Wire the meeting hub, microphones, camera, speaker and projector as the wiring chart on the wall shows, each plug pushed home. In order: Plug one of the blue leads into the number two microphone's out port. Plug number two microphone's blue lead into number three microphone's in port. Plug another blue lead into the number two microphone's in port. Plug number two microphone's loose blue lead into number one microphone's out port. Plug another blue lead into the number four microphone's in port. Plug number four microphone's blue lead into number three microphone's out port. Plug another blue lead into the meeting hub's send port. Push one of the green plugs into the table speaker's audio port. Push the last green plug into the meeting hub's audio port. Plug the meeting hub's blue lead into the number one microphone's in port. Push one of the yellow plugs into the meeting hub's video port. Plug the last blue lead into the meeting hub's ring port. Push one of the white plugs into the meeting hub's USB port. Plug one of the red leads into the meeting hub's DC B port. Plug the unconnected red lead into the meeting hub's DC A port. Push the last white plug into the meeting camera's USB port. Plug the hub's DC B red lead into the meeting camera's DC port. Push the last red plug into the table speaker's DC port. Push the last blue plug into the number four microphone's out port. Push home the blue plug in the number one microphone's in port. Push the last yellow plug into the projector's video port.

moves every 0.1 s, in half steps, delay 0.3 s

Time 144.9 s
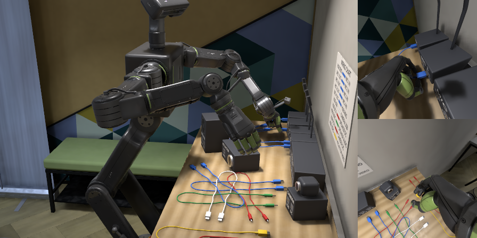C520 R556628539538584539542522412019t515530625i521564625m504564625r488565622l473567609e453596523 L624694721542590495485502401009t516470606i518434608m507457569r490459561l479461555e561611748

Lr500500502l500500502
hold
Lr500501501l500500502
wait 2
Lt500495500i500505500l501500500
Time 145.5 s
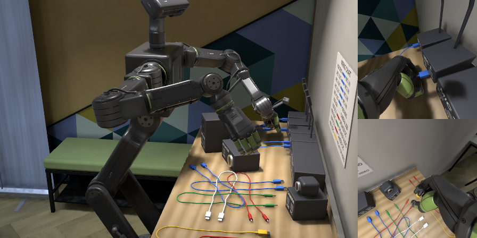C520 R556628539538584539542522412019t515530625i521564625m504564625r488565622l473567609e453596523 L623694722542591496486502401011t517471606i518434608m507456574r490460566l478461559e561611749

L497500500500498500500
Li501505500
L496498502t501498500i501506500
Li501506500
L496498502500498500500t500503500i500506500
Lt500504500i501506499
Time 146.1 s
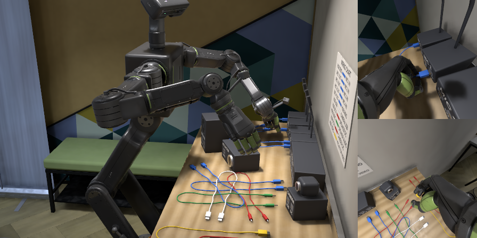C520 R556628539538584539542522412019t515530625i521564625m504564625r488565622l473567609e453596523 L623694722542591496487502401004t517467606i518439608m507456574r490460566l479461560e561611749

Li501505499
Lt500500499i500501499
Lt501493498i501504497m500500499r500499499l500500499
Lt501485493i502511492m500500497r500500497l500500497
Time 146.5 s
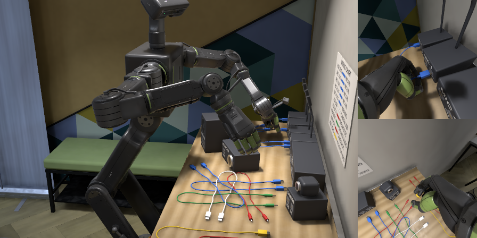C520 R556628539538584539542522412019t515530625i521564625m504564625r488565622l473567609e453596523 L622694722542591496488502401002t517468606i519446608m507456574r490460566l479461560e561611749

Lt503480489i504517487r500500497
Lt502482490i503516488m500500497r500500497
Li503517489m500500497r500500497l501499498
Lt502484492m500500497r500500497l501499498
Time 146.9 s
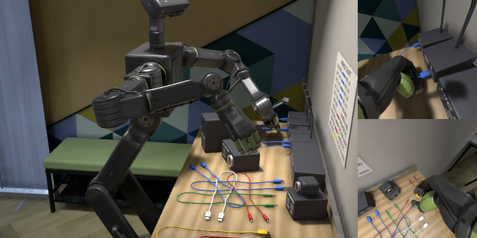C520 R556628539538584539542522412019t515530625i521564625m504564625r488565622l473567609e453596523 L622694722542591496488502401000t518465605i520449607m507456573r490460565l479461558e561611749

Lt502488495i502512493m500500497r500500497l501499498
L502498501t503491497i502509494m500500497r500500497l500500498
L503498500t504487494i503512491m500500497l500500498
L504496498t505481489i504518485m500500497r500499498l500500498
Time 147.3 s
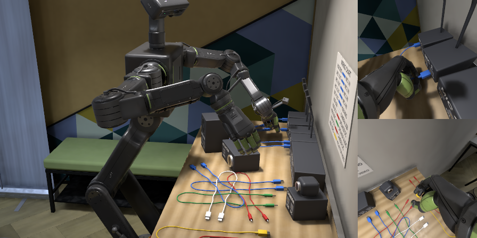C520 R556628539538584539542522412019t515530625i521564625m504564625r488565622l473567609e453596523 L622694722542591496488502401000t515461603i520452606m507456569r490460561l479460555e561611749

L508494497498498499500t506477485i505521481m500500497l500499498
L514494496498496499500t507475482i506523478m500499498
L520492496498494499500t508472478i507525474m500499498r499499499
L525490493500494500500l500499499
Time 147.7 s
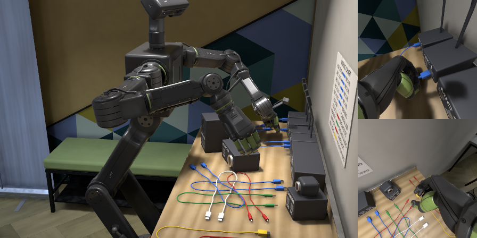C520 R556628539538584539542522412019t515530625i521564625m504564625r488565622l473567609e453596523 L622694722542591496488502401000t515461604i520452607m507456565r490460558l479460553e561611749

L530490489498494499500r500499499
L535490488498494499500t509473477r500499499
L539488486500494497500r500498499
L543486484500496497500
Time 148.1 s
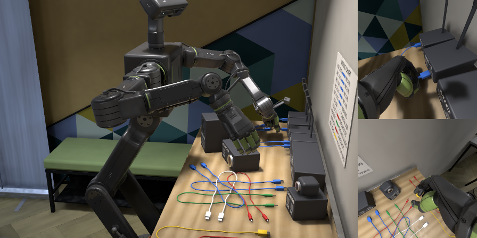C520 R555628539538584539543522412019t515530625i521564625m504564625r488565622l473567609e453596523 L623694722542591498492502400000t514458604i520451606m507455563r490459557l478459551e562612747

L544486483498498496500
L504502498500500500500t512479482 B500500500
Lt511482485i506525478
Lt511481485i505521482
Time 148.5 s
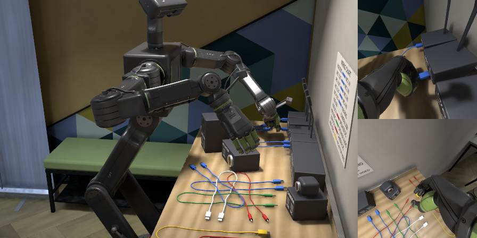C520 R555627540538584539543522412019t515530625i521564625m504564625r488565622l473567609e453596523 L624694722541591501498502400000t511452602i520451605m507455562r490457556l478458551e563612744

Lt511481484i504517485
hold
Li505517484
L510492498i505517483
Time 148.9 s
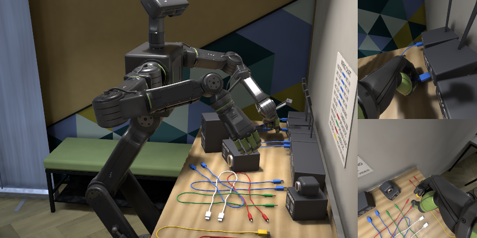C520 R556628539538584539542522412019t515530625i521564625m504564625r488565622l473567609e453596523 L623696722541591502498503400000t512449600i521460600m507455562r490457556l478458551e563613745

L507492498
L504492498
L501492498
hold
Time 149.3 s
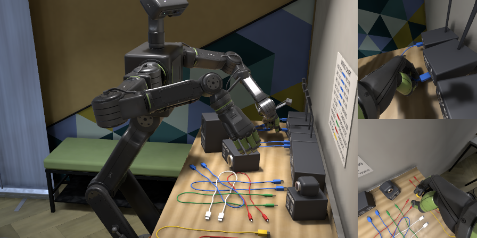C520 R556628539538584539543522412019t515530625i521564625m504564625r488565622l473567609e453596523 L623695723541591501498503400000t512449601i521460601m507455562r490457556l478458551e563613745

L500494500
hold
hold
L502494501
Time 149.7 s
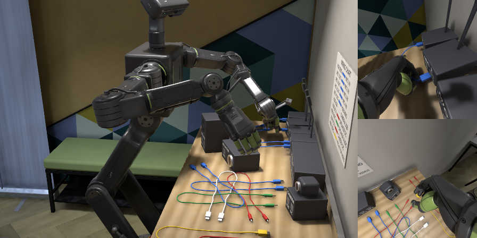C520 R556628539538584539543522412019t515530625i521564625m504564625r488565622l473567609e453596523 L623695722541591501498503400000t512449601i521461601m507455562r490457556l478458551e562613746

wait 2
L502494501500508500500
L502494501500516500500t510487490i503509490m500500502r500501502l500501501
Lt506502500i499494501m500501504r500504504l501502503
L503494503498506499500t503516506i497480506m499500508r500502508l501501505
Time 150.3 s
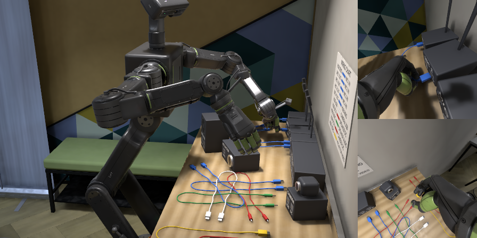C520 R556628539538584539543522412019t515530625i521564625m504564625r488565622l473567609e453596523 L623695722541591501498503400000t512449601i521461601m507455562r490457556l478458551e562613746

L506492500498504499500t503518507i496479507m499501507r500501505l500501504
L510490498497504497500t505520507i497482506m499500506r500500503
L508492497497504497500t510516504m500500504r500500502l500500502
Lt511511501m500500503r500500502
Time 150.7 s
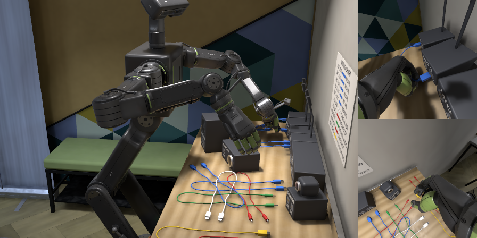C520 R556628539538584539543522412019t515530625i521564625m504564625r488565622l473567609e453596523 L622695722541591498490503401000t511452601i521456602m507456565r490460560l479460554e561612748

Lt511507500r500500502
Lt510503499m500500502r500500502l500500502
Lt509500499
Lt509499499
